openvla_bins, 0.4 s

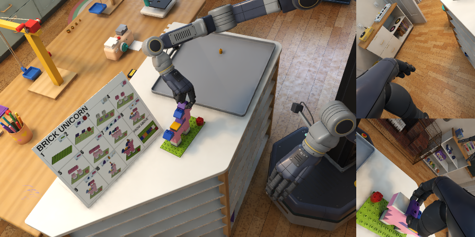R 18 -59 1303, 2 76 65, 83 35 -44, 26, tips 15 28 123, 24 69 125, 6 69 124, -10 43 56, -22 41 51. L 302 170 977, 14 62 78, 86 -46 22, 96, tips 15 12 123, 21 -106 124, 4 -106 125, -13 -107 122, -28 -104 102. Base. Camera 1139, -14 -62 -78

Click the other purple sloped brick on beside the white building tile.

128 125 126 128 128 128 89 127 113 132 129 137 130 128 136 130 128 128 128 128 128 128 128 128 128 128 128 128 255 128 128 128 128 128 128 128 128 128 128 128 128 128 128 128 128 128 128
